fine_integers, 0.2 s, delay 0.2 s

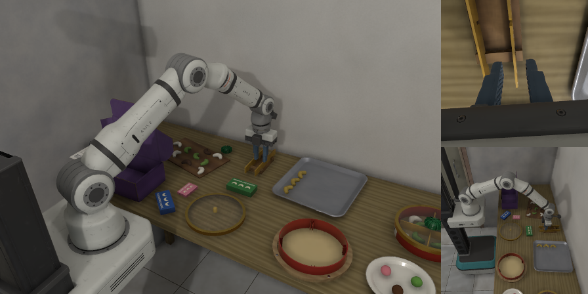R 693 -196 68, 0 0 -100, -3 -100 0, 26. Base. Camera -420 -696 835, 74 45 -51, 50 -87 -4
69313,-19628,6793,-31366,392,-39,2572,0,0,0

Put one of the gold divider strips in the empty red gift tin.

69381,-19540,4302,-31372,255,-172,2572,-13,0,1
